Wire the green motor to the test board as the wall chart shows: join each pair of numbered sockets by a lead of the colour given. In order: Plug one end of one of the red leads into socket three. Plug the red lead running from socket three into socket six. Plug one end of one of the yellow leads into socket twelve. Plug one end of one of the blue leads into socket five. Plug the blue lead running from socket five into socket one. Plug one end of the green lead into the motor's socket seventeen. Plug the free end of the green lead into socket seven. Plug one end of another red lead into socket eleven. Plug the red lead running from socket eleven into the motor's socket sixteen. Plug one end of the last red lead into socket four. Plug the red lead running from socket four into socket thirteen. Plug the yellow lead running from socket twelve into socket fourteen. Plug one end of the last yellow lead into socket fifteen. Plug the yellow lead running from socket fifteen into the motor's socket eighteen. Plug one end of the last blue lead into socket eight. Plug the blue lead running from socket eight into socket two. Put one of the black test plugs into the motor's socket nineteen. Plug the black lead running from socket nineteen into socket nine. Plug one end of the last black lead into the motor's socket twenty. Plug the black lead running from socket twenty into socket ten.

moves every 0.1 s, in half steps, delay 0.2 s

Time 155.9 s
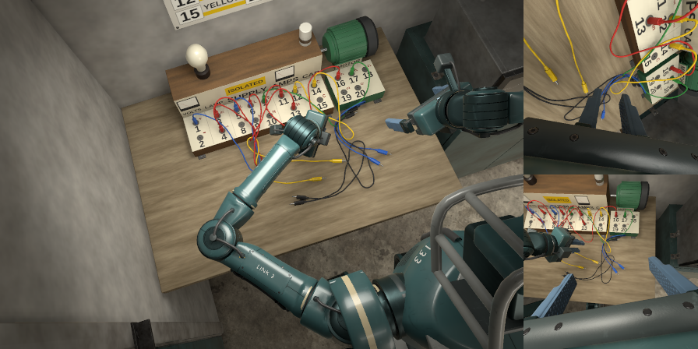C570 R561697359476584549584493553110e650654333 L516764372530589534530458586028e457723293

L481558435444472451500
L484572449460482470500
L490578467479492487500
L496564481493498495500
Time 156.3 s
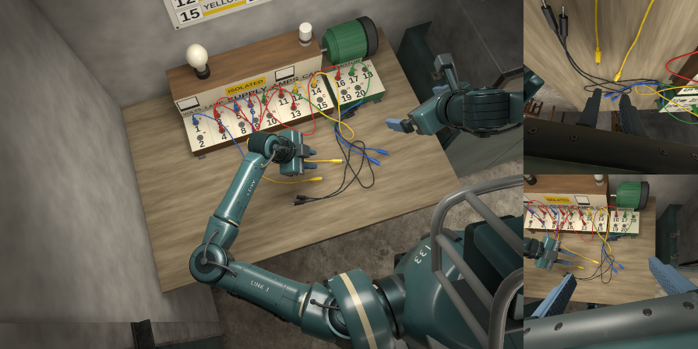C570 R561698359476584549584493553110e650654333 L512773357560579510496490599028e453730282

L499542494
L499520498
hold
hold
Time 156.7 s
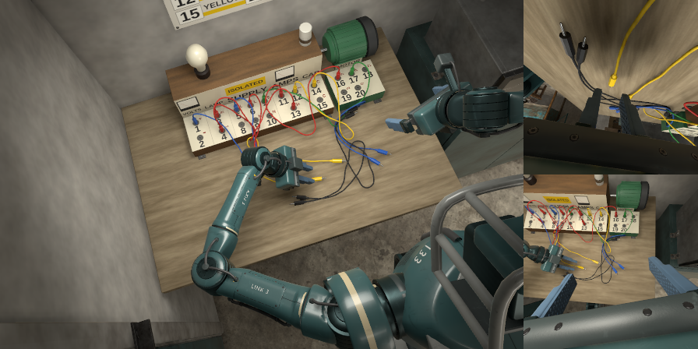C570 R561698359476584549584493553110e650654333 L511785353565576505492500600028e454735279

hold
L507512500
L515526503500498500500
L517534502
L513532502499498503500
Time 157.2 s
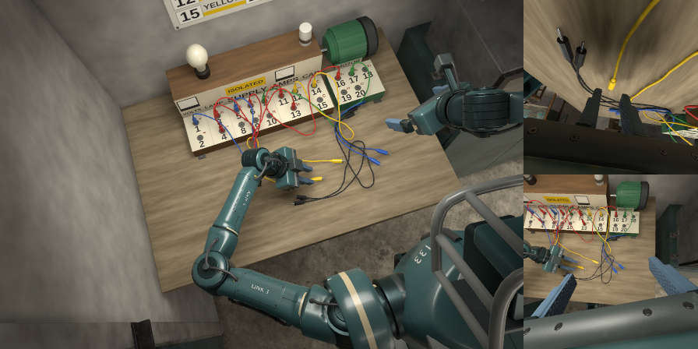C570 R561698359476584549584493553110e650654333 L511787353564576505492500600028e454736279

L507524500
L503516501
hold
L500502500
